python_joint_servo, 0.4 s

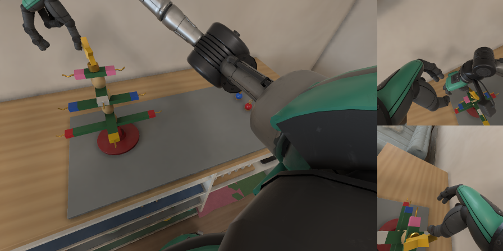R joints 81 23 -43 68 72 -86 -19, 621 -98 367, 0 1 -100, 61 79 1, 65, tips 16 8 125, 24 88 126, 6 88 126, -10 40 66, -21 39 60. L joints 110 -8 -34 41 48 -96 27, 588 -68 577, -5 -21 -98, -96 29 -1, 42, tips 15 -18 124, 24 -75 125, 6 -76 125, -10 -40 66, -21 -39 60. Torso joints 287. Base. Head -40 46. Camera 97 -51 579, 47 -45 -76, -64 -76 5
right.servo_j([1.420, 0.402, -0.755, 1.179, 1.263, -1.502, -0.323])
right.gripper.move(0.065)
right.move_thumb(0.016, 0.008, 0.125)
right.move_index(0.024, 0.088, 0.126)
right.move_middle(0.006, 0.088, 0.126)
right.move_ring(-0.010, 0.040, 0.066)
right.move_little(-0.021, 0.039, 0.060)
left.servo_j([1.911, -0.145, -0.599, 0.722, 0.836, -1.673, 0.467])
left.gripper.move(0.042)
left.move_thumb(0.015, -0.018, 0.124)
left.move_index(0.024, -0.075, 0.125)
left.move_middle(0.006, -0.076, 0.125)
left.move_ring(-0.010, -0.040, 0.066)
left.move_little(-0.021, -0.039, 0.060)
torso.move(0.287)
base.move(0.000, 0.000, 0.000)
head.move(-0.700, 0.798)

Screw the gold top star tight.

right.servo_j([1.349, 0.507, -0.696, 1.330, 1.361, -1.577, -0.411])
right.gripper.move(0.061)
right.move_thumb(0.015, 0.010, 0.124)
right.move_index(0.024, 0.086, 0.126)
right.move_middle(0.006, 0.085, 0.126)
right.move_ring(-0.010, 0.039, 0.065)
right.move_little(-0.021, 0.040, 0.059)
left.move_thumb(0.015, -0.019, 0.124)
left.move_ring(-0.010, -0.040, 0.065)
